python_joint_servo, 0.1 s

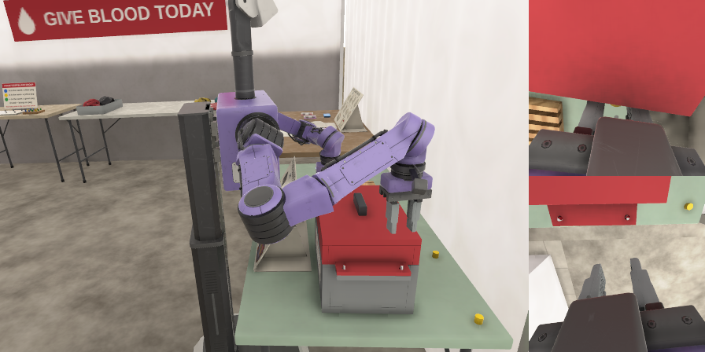R joints 146 107 50 120 -39 -142 -16, 360 -460 317, 0 0 -100, 100 -1 0, 36. L joints 60 25 100 121 -71 -127 36, 329 11 185, 0 0 -100, -98 18 0, 31. Torso joints 780. Base. Camera -1 -1137 724, 8 93 -36, 99 -10 -5
right.servo_j([2.550, 1.867, 0.878, 2.102, -0.687, -2.479, -0.276])
right.gripper.move(0.036)
left.servo_j([1.041, 0.434, 1.753, 2.119, -1.232, -2.210, 0.626])
left.gripper.move(0.031)
torso.move(0.780)
base.move(0.000, 0.000, 0.000)

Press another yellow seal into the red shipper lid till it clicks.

left.servo_j([1.068, 0.430, 1.767, 2.129, -1.181, -2.236, 0.657])
